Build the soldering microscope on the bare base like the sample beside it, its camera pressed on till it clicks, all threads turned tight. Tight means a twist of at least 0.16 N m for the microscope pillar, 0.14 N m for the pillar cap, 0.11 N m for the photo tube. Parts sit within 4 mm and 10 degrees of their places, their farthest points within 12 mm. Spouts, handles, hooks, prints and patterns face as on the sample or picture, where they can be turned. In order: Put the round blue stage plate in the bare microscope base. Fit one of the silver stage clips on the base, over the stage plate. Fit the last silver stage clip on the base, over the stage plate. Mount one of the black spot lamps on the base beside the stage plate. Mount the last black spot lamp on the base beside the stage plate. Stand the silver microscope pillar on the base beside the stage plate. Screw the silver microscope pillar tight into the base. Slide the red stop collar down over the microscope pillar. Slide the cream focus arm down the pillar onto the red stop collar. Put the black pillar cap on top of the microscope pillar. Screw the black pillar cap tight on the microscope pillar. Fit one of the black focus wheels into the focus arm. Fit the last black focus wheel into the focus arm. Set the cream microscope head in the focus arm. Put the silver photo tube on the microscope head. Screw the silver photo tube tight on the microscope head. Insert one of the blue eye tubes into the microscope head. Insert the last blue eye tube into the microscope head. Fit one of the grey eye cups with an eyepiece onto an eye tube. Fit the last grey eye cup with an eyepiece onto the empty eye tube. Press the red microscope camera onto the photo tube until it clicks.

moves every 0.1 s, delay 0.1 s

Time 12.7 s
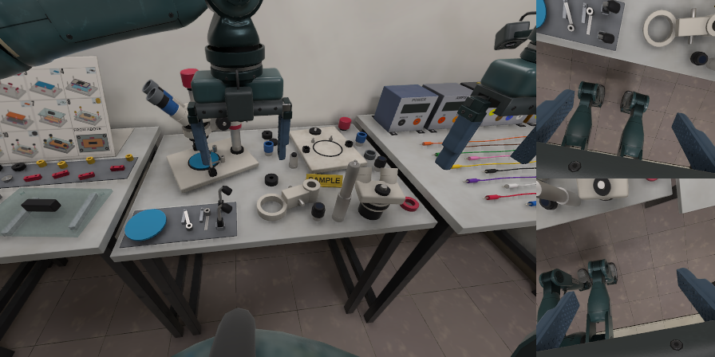C541 R577550315500600500599500512110e623503256 L492555326501600500599499510110e423513298

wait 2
R501500500
R502500499500501500500
R504500499500502501500
R506499498501502501500e502502494
R508499498501503501500e503502491
R509499497501504501500e503503491
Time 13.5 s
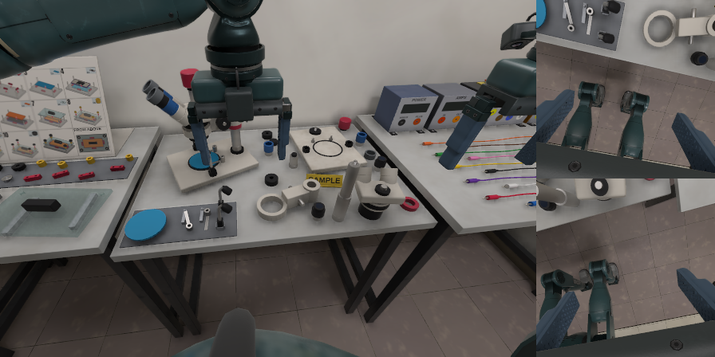C541 R579550314499600501600501509110e624504253 L492555326501600500599499510110e423513298

R510500497500504502500e505506491
R510501496500504502500e505506490
R511501496500505503500e506508489
R511501495501505503500e506510488
R512502495501505503500e506511488
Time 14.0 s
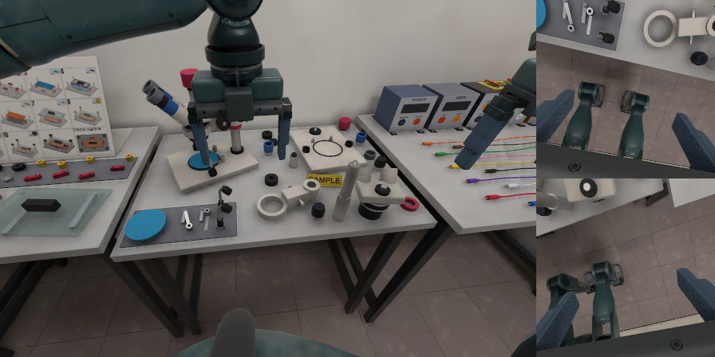C541 R584550313495600502600505501110e627508248 L492555326501600500599499510110e423513298

R511503495501505504500e506512488
R510504495500505505500e507514489
R509504495500504505500e507515490
R508505495500504505500e506516491
R507507495500504505500e506518492
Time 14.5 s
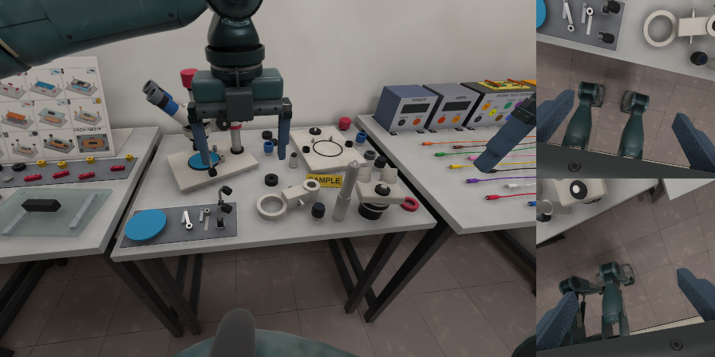C541 R589552310487599504599513493110e630516242 L492555326501600500599499510110e423513298

R505508496499503506500e506519494
R503508497499502506500e505519498
R501508498500501506500e505522499
R498508499500500506500e504520501
R496508500499500506500e504521503
